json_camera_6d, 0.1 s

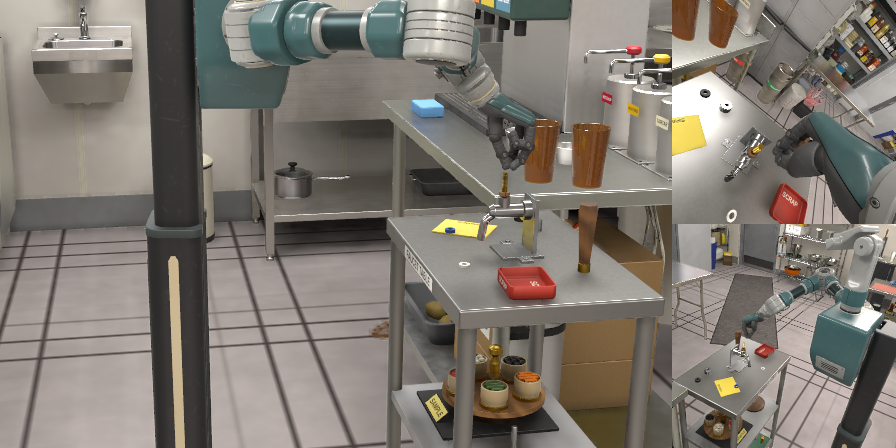R 311 -111 1946, 3 95 30, 97 -11 23, 0, tips 15 42 124, 24 50 125, 7 51 125, -10 40 65, -21 39 59. Base. Camera 652, 1 -96 -30
{"arm": {"position": [0.311, -0.111, 1.946], "rotation": [-0.254, -0.287, 0.924, 0.967, -0.107, 0.233], "gripper": 0.000, "thumb": [0.015, 0.042, 0.124], "index": [0.024, 0.050, 0.125], "middle": [0.007, 0.051, 0.125], "ring": [-0.010, 0.040, 0.065], "little": [-0.021, 0.039, 0.059]}, "base": [0.000, 0.000, 0.000]}

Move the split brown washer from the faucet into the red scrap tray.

{"arm": {"position": [0.311, -0.112, 1.948], "rotation": [-0.259, -0.287, 0.922, 0.965, -0.108, 0.237], "gripper": 0.000, "thumb": [0.017, 0.056, 0.118], "index": [0.021, 0.044, 0.122], "middle": [0.005, 0.045, 0.122], "ring": [-0.010, 0.040, 0.064], "little": [-0.021, 0.039, 0.057]}, "base": [0.000, 0.000, 0.000]}
